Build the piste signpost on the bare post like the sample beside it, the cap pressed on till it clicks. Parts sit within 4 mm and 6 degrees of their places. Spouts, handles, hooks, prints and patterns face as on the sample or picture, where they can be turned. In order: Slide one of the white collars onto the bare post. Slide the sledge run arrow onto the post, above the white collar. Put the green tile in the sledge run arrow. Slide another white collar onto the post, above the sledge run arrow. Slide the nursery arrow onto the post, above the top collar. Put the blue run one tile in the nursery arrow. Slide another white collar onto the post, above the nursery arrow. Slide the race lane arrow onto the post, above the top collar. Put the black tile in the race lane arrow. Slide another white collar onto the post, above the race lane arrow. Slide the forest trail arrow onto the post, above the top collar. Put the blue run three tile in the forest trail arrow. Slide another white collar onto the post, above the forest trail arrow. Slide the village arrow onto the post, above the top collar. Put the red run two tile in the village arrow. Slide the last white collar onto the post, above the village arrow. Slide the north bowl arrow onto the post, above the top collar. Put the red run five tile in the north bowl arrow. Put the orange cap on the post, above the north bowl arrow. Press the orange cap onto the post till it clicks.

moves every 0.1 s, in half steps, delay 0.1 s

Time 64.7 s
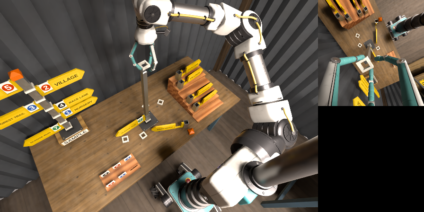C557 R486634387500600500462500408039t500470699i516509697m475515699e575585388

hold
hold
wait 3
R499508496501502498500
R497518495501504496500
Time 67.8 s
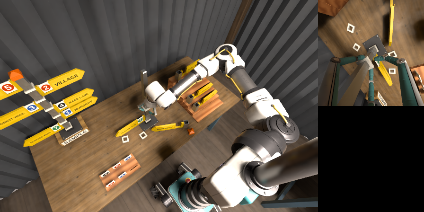C557 R486731387486597521460514410039t500470699i516509697m475515699e578632400

R499584496501500502500e490548497
R501564496e493540496
R499544498e496524499
R501530498e499522498
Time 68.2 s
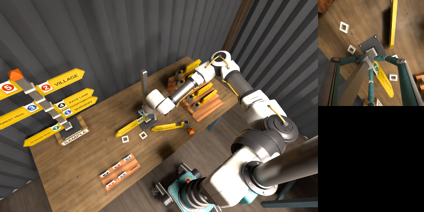C557 R486743387485596522460514410039t500470699i516509697m475515699e577639400

R501518498
hold
hold
hold
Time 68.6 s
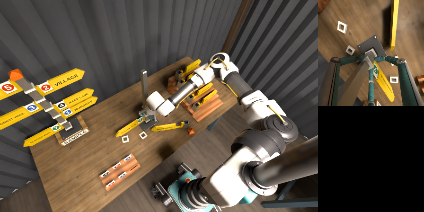C557 R486745387485596522460514410039t500470699i516509697m475515699e577640400

hold
Rt500505499m506492498
Rt500502500m502497500
Rt500499500m499500500
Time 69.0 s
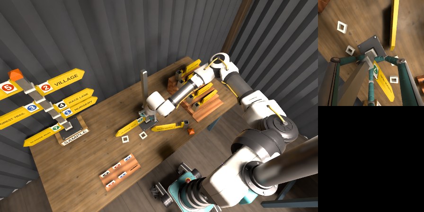C557 R486745387485596522460514410039t500470699i516509697m475515699e577640400

Rt500499500i501501500m499501500
Rt500498500i502501500m498501500
Rt500498500i503502500m498501500
Rt500495500i507504501m495502500
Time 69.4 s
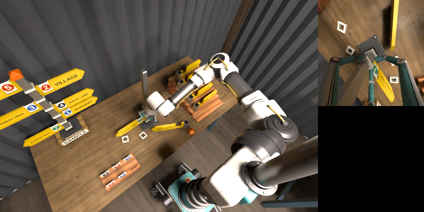C557 R486745387485596522459514410044t500468699i518511697m473517700e577640400

Ri511506502m496501500
Rt500498500i510506502
Ri507504501
hold
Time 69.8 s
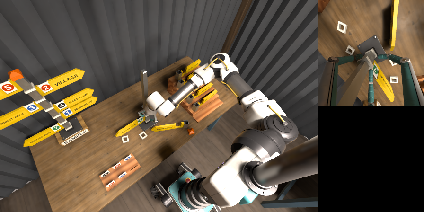C557 R486745387485596522459514410057t500464699i529517699m469518700e577640400

Ri502501500
R499494498
R499484498
R499470496501500498500
R504460493499498496500
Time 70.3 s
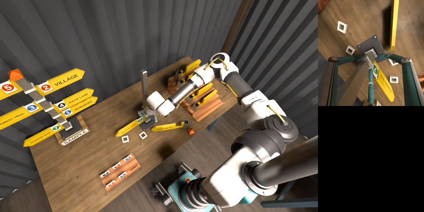C557 R486744387485596522459514410058t500464699i531518699m469518700e577639400

R508456488498494491500
R519464478500486485500
R530476469500476479500
R545490459499462473500
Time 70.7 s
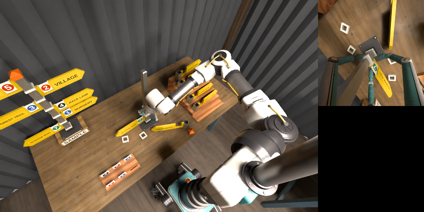C557 R488739385488597521464515408059t500464699i531518699m469518700e576635400

R558502456497450468500t500502501i498499501m503499500
R573514456494440463500t500508501i494496501m505497500e488474497
R579520462493436459500t500510500i491495500
R587526472489434457500t500506500i495497500m504497500
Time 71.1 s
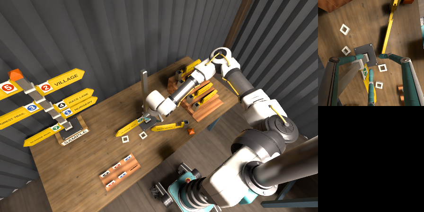C557 R498739378500598518492518402050t500469700i527516700m472516700e574631399

R590528484487432457500t500503500i497498500m505497500
R594526499483432458500t500504499i496498499m505497499
R593520508478434459500t500509497i490494497m509495497
R586514512477440462500t500500499i499500500m501500500
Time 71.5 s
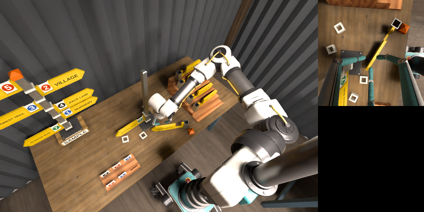C557 R513744376516598514531508405036t500476699i521512699m478512699e575629400

R578510511478448467500t500497501i503502501
R563516505481458472500
R551522498484466477500
R531526494486478482500m499500500
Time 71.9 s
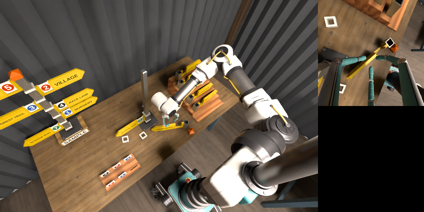C557 R526746378530595509556490418037t500475699i522513699m479513699e576630400

R516526494491486487500
hold
R503510497497496495500
R501502498
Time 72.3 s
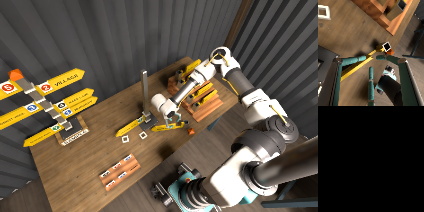C557 R529750377536593507561482423038t500475700i522513699m478513699e574632399

hold
hold
hold
hold
R501514498
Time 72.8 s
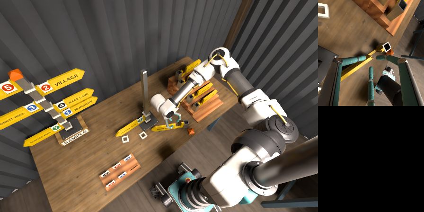C557 R529750377537593507562481424038t500475700i522513699m478513699e574632399

R499530496501500498500e488514497
R501546496
R499552498t500503500i498498500m502499500
R499548498t500505500i496497500m504498500
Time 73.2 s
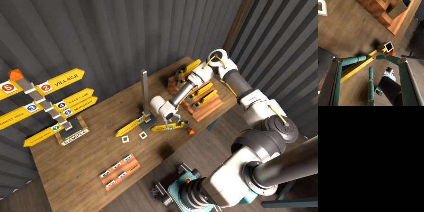C557 R529756377538592507561480424037t500475700i522513699m478512699e572635399

R501540498t500505500
R501524498t500505500i496498500m504498500
R499512498t500505500i499500500m504498500
Rt500505500i501501500m504498500
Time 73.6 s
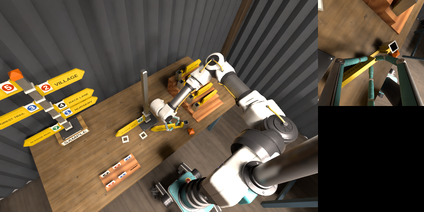C557 R529761377538592507561480424026t500482700i518510700m483510699e571639398

Rt500505500m504498500
Rt500505500m504498500
Rt500505500m504498500
Rt500499500m504498500
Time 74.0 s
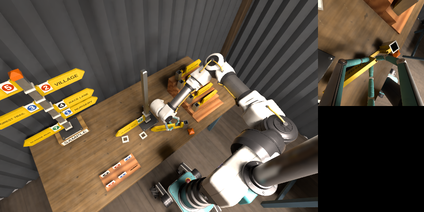C557 R529762377538592507561480424020t500488700i520511700m488508700e571639398

Rt500501500i499499500m500499500
Rt500508497i490494497m508494496
Rt500516494i481489493m517490492
Rt500520492i475486490m524486489
Ri478487491
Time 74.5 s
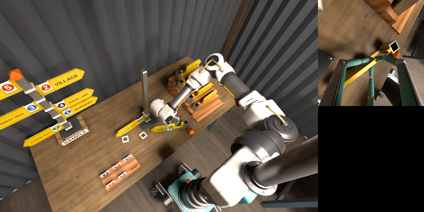C557 R529762377538592507561480424014t500490698i516510699m490507699e571639398

Rm522485489
hold
hold
R501482498
R501464498
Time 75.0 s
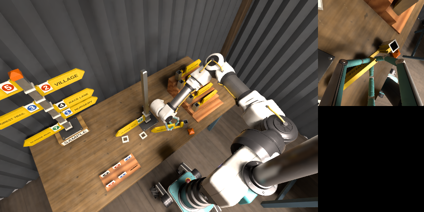C557 R529762377538592507561480424014t500490698i516509699m491507698e571639398

R501442498501502502500
R502422499501506504500
R505398504504518509500e551432517
R510378509505534512500i478489491m521484489e570420518
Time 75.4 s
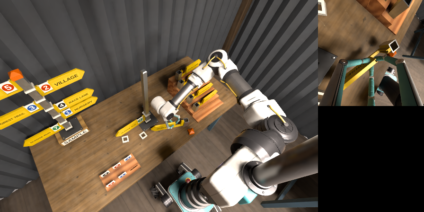C557 R529751377536593506560482422014t500490698i516509699m491507698e575633400

R509362511510552517500e585412516
R509354511512566518500e596416513
R505350512514576518500
R501348511514580518500e590418498
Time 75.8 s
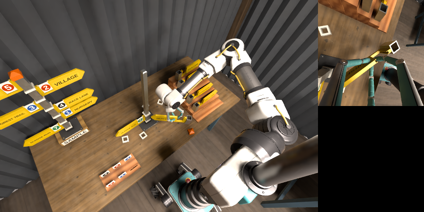C557 R530730379527596502534492406014t500490698i515510699m490507698e589619402

R497348512512582516500e585418493
R493348510510584515500e574422488
R489350511506584514500e569428484
R484350512504584514500e563436482
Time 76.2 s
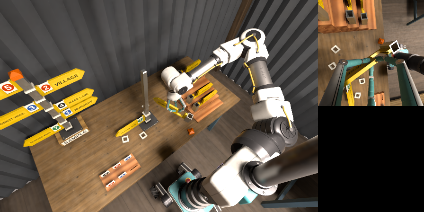C557 R529707381518598497490499401014t500490698i515510699m490507698e601607400

R482352514503584513500e556436478
R478352512503586513500e548438476
R475352514501586511500e538440475
R471352515499586510500e534442474
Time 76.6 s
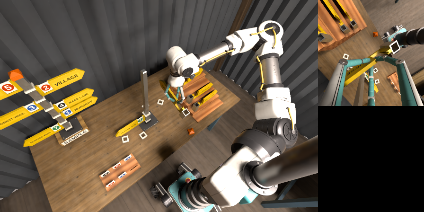C557 R525685383508599493447498415014t500490698i515510699m490507698e609596397

R468354518497586510500e524444474
R465356519495586509500e518444472
R463358521493586509500e510446472
R460358524492586508500e502446471
